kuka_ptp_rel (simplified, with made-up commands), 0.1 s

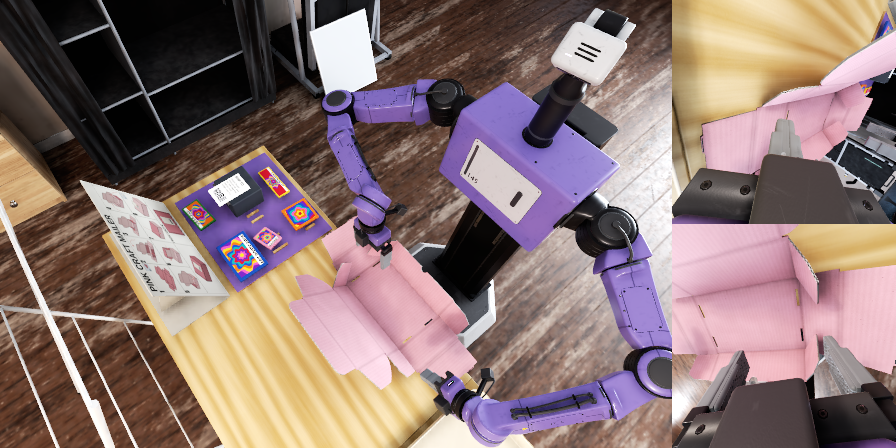R joints 67 50 105 123 -69 -103 102, 411 -108 951, 2 19 -98, 1 -98 -19, 94. L joints 73 64 84 90 -30 -65 20, 502 224 884, -1 -72 -69, -1 -69 72, 0. Torso joints 787. Base. Camera 820 219 2000, -32 -38 -87, -79 61 2

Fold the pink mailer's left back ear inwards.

R: PTP_REL {A1 -0.45, A2 -5.18, A3 -2.10, A4 -4.80, A5 -1.63, A6 -1.54, A7 1.68}
L: PTP_REL {A1 -0.39, A2 -3.96, A3 -0.35, A4 -4.16, A5 -0.37, A6 0.47, A7 -0.21}
